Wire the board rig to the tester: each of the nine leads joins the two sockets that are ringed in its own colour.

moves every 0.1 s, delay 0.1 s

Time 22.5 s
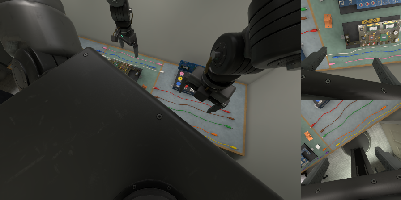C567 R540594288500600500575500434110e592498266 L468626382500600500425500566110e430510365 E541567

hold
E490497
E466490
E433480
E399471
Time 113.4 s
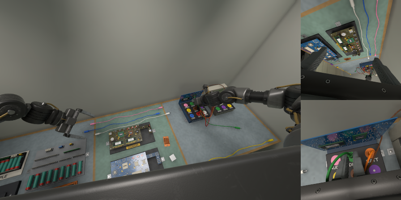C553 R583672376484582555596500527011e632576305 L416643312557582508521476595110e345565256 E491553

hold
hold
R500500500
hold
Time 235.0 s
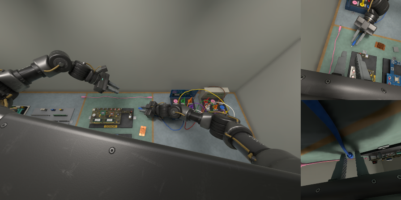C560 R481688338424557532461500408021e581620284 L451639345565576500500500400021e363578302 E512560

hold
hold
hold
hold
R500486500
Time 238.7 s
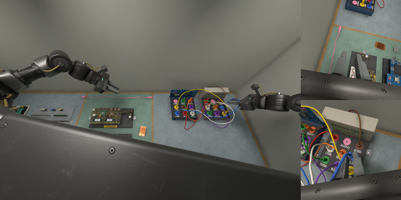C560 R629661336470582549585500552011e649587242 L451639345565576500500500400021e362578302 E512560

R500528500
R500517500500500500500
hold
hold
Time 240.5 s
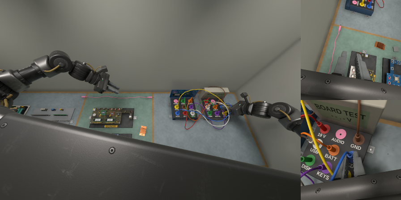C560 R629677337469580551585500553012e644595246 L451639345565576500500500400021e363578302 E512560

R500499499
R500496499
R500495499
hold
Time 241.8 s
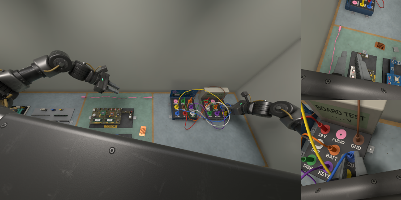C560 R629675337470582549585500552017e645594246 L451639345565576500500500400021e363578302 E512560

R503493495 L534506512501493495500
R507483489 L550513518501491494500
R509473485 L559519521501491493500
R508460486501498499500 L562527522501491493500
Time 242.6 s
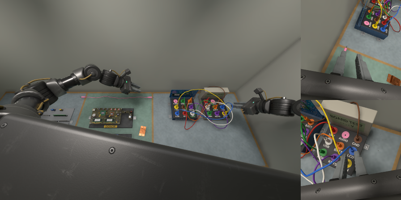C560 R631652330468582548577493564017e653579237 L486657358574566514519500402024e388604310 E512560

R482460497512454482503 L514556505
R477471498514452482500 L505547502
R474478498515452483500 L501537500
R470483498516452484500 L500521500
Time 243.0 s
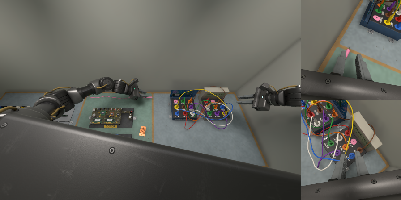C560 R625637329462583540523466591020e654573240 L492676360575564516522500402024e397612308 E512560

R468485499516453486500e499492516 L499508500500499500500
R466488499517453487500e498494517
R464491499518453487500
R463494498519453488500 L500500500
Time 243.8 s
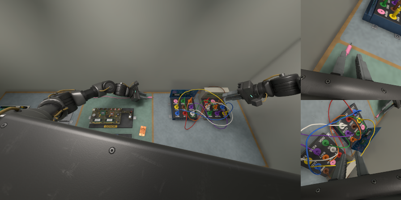C560 R597630327449583524420444522020e651572254 L492680360575564517522500403024e397613308 E512560

R458501495523453494500
R459502495524454495500
R460503494524454496500
R460504493525454498500
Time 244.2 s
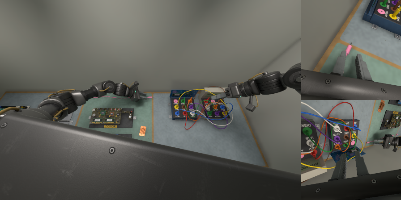C560 R581630325443581515424455454020e647574262 L492680360575564517522500403024e397613308 E512560

R461506493525454499500
R464508493526455500500
R466510493526456501500
R471515493523463502500
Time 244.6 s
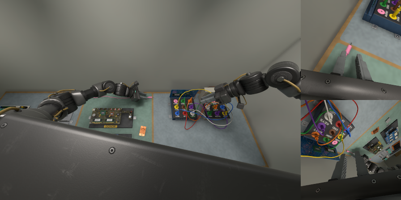C560 R567633323438578505467480408020e643577269 L492680360575564517522500403024e397613308 E512560

R476518494518472502500
R486514496510484501500
R494506499504493501500
hold
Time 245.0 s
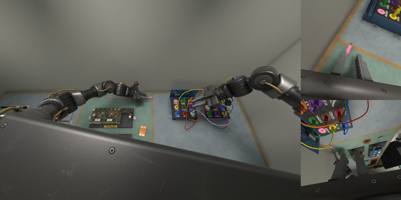C560 R559639321436577500500500400020e640581272 L492680360575564517522500403024e397613308 E512560

hold
hold
L507506504500498500500
L514512507500497500500
L518517507500497500500
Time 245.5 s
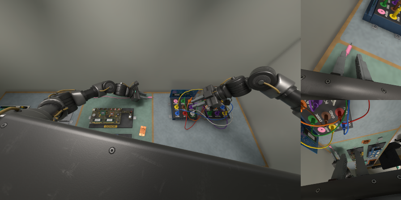C560 R559639321435576500500500400020e640581272 L494681361575564518524499403024e401615308 E512560

L516516505
L510514503
R500500500 L505510502
hold
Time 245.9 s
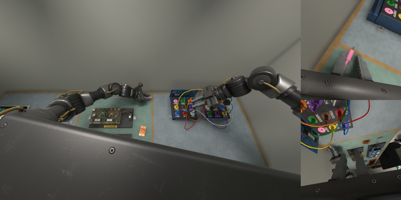C560 R559639321435576500500500400020e639581272 L499687362574564519526499403024e406617309 E512560

L500502500
hold
L500501500500500500476
hold
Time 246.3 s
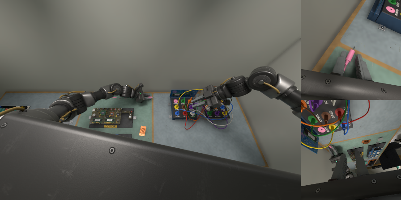C560 R559639321435576500500500400020e640581272 L499688363574564520526500403024e407617309 E512560

R500500500
hold
hold
hold
L500486498
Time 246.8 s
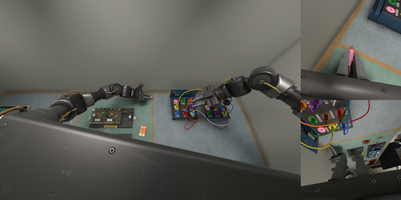C560 R559639321435576500500500400020e640581272 L499688363574564520526500403012e407617309 E512560

L501469497
L504450495496497498500
L508441490491492496500
L515436485484485493500
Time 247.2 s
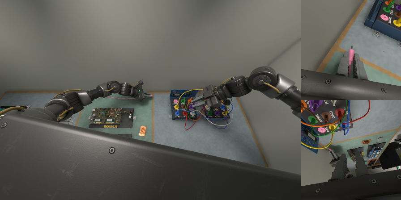C560 R559639321435576500500500400020e640581272 L500675361574564520528496404012e400613310 E512560

L523436481477480489500
L532443479470475485500
L538451479465472483500
L542459481461471483500
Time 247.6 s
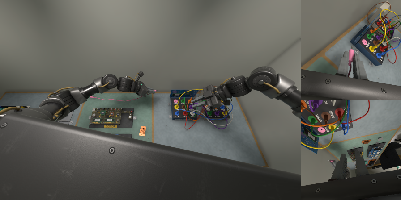C560 R559639321435576500500500400020e640581272 L509652354578559521550462422012e401614309 E512560

L543465483460470483500
L542471486458470484500
L540477489457470485500
L537481492457470486500
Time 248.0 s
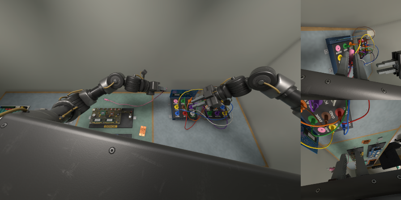C560 R559639321435576500500500400020e640581272 L525639348582553523557421477012e415620309 E512560

L535485494456470487500
L531489495456469489500
L527492497457469491500
L521496497457468493500
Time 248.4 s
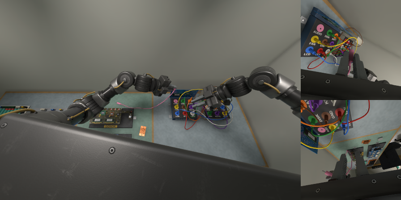C560 R559639321435576500500500400020e640581272 L538633345581554525539420546012e431624308 E512560

L516500498458467494500
L510506500459465496500
L505512501460464498500
L499524504461462500500
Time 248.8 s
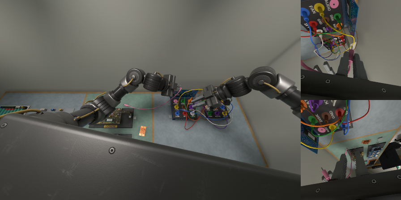C560 R559639321435576500500500400020e640581272 L544634345573563527502458591012e445624307 E512560

L494536506465462501500
L492551508474470502500
L492559507485481502500
L493556506494491502500
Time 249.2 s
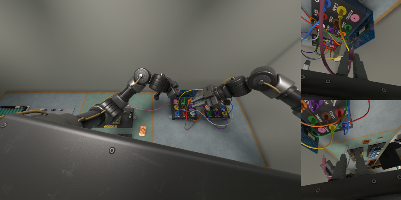C560 R559639321435576500500500400020e639581272 L542649347560575528461498592012e449627302 E512560

L495547504
L498537503
L499529502
L500518501
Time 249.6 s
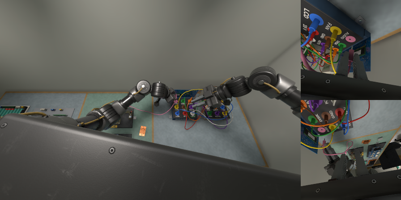C560 R559639321435576500500500400020e640581272 L541667349557577528456500590012e445630298 E512560

hold
hold
hold
hold
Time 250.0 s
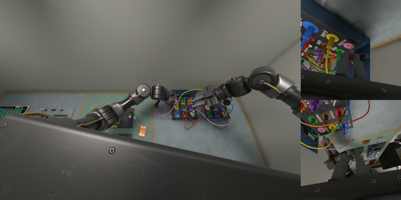C560 R559639321435576500500500400020e640581272 L541670349557577529456499590012e445630298 E512560

hold
L505500499
L510501499
L514502499
L514502500
L509502500
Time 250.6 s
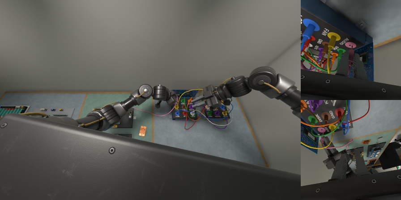C560 R559639321435576500500500400020e640581272 L545671349557577528456500590012e448630298 E512560

L504501500
L500503500
L499505500
L499509500
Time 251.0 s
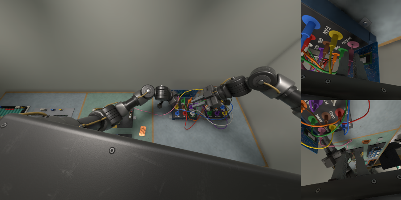C560 R559639321435576500500500400020e640581272 L547672349557577529456499590012e449630298 E512560

L500512499
L500517499
L500521500499500500500
L499521500
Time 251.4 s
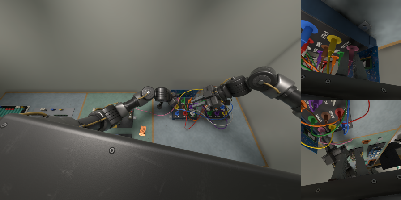C560 R559639321435576500500500400020e640581272 L547675350558576529456499590012e449630298 E512560

L499518499
R501501502500500500500 L499510499
R502502503 L499503500
L499500500
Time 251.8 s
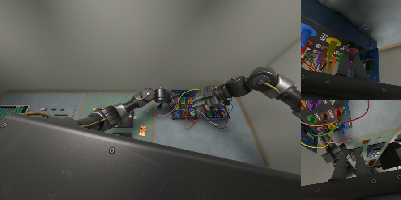C560 R559639321435576500500500400020e640581272 L547676350560575529456500590012e448630298 E512560

L499498500
hold
hold
hold
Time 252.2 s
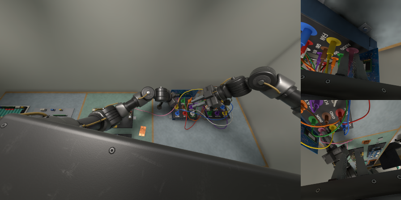C560 R559639321435576500500500400020e640581272 L547676349558576528456500590012e449630298 E512560

hold
L499498499500500500510
L499498499500500500506
hold
L500500500
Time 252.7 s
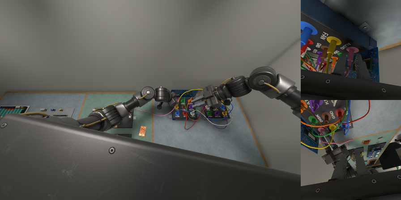C560 R559639321435576500500500400020e640581272 L546675349558576528456500590022e449630298 E512560

L499499500
L497496499
L491489496
L485480492
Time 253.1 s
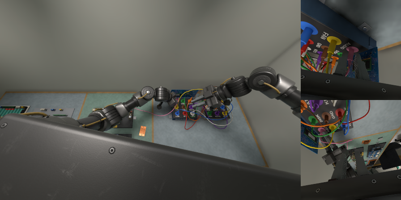C560 R559639321435576500500500400020e639581272 L546674349558577528456500590018e447630297 E512560

L482468491501501500500
L484455493502502500500
L485445497509509501500
L480441500520520502500
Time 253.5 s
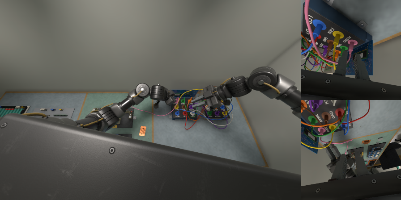C560 R559639321435576500500500400020e640581272 L540660346559576528458499591018e445631298 E512560

L472446502532530503500
L465456502539535503500
R489499502500502501500 L461466502542536504503
R472500506501504503500 L459473502543535505500
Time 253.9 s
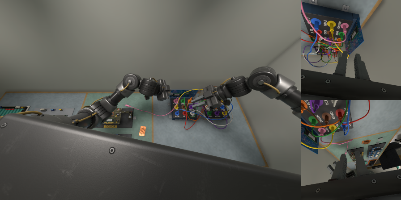C560 R559639321435576500500500400020e639581272 L528641346568565534494458591018e426627303 E512560

R454503511501506505500 L458478502544533507500
R440505515501507506500 L457483502545532509500
R431506518501507506500 L454486502545531511500
R427507518501507505500 L451488502545530512500
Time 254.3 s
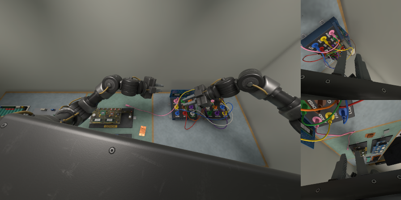C560 R540640326431572506492501400020e629590279 L512633347577552536533418547021e402623299 E512560

R427508518501507505500 L449490501544530514500e445479484
R428510518501507505500 L449493499543530516500
R430512518501506505500 L449496498542530518500
R430514517502506505500 L447499498540531520500
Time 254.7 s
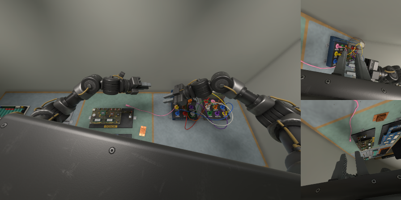C560 R513644333427567513484501401020e611600289 L493630347582547533555419478021e382613294 E512560

R430517517502506505500 L445501498539534522500
R431520517501506505500 L445503498536536523500
R434526517501505505500 L445507498534539524500
R438533516501505505500 L445510497530542525500
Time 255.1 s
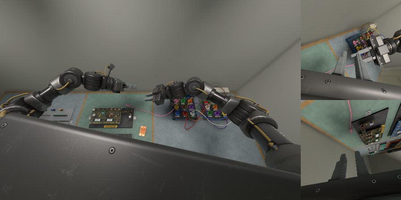C560 R486650339424562519476501403020e589609293 L472630346579557522549462422021e367596294 E512560

R448541513501505505500 L449515497525542524500
R462547510501504503500 L457521497517537520500
R478547506 L470521498509526514500
R490541503 L486512499503513507500
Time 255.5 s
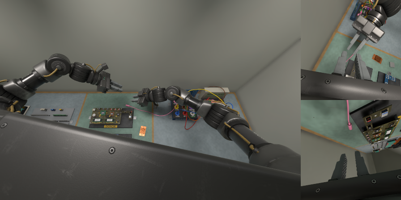C560 R467666344422558523472500404020e570615292 L453637345567574504507498400021e365586299 E512560

R498529501
hold
hold
R501500500
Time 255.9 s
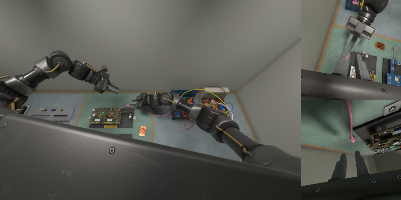C560 R465675344422557524471500404020e566617290 L451639345565576500500500400021e365586300 E512560

L500500500
hold
hold
R495507499
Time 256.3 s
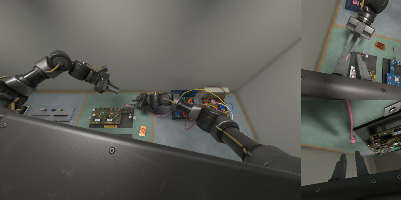C560 R465676344422558524471500404020e566617290 L451639345564576500500500400021e365586300 E512560

R490515497500501501500
R486520496
R486519496
R485515500
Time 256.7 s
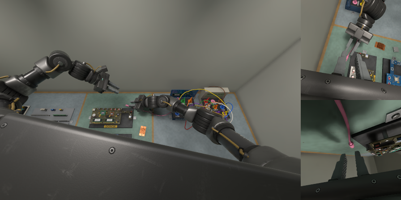C560 R461682343421557524470500404020e560618289 L451639345564576500500500400021e365586300 E512560

R485512502
R490507503
R496503502
R501501504
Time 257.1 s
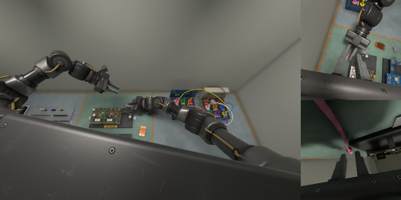C560 R457685344421557524470500404020e553617289 L451639345564576500500500400021e365586300 E512560

R502500507
R503500508
R502500507
R502504504
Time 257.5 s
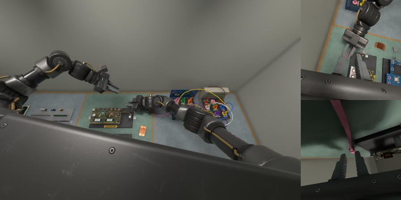C560 R457685347421557524470500404021e551616290 L451639345564576500500500400021e365586300 E512560

R501508501
R501510500
R501510501500501499479
hold
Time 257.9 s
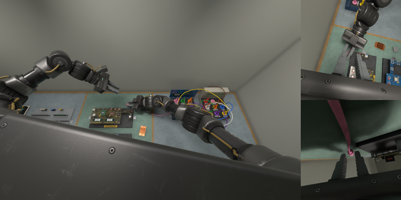C560 R458688347421557524470500405020e548615290 L451639345564576500500500400021e365586300 E512560

hold
hold
hold
hold
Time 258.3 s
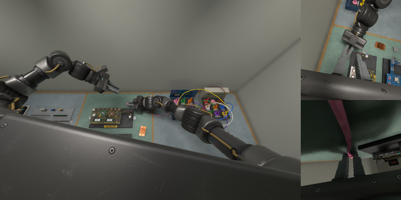C560 R457688347422557525470500405011e548615290 L451639345564576500500500400021e365586300 E512560

hold
R500486500
R501469500
R503453500498502500500
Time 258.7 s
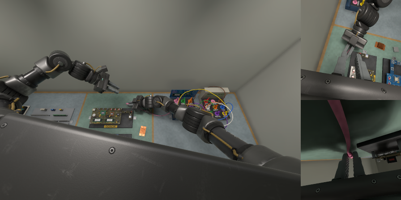C560 R458683347422557525470500405011e553616290 L451639345565576500500500400021e365586300 E512560

R507448500496505501500
R514444500492511503500e537503499
R522444500489517505500
R535447499486523508500
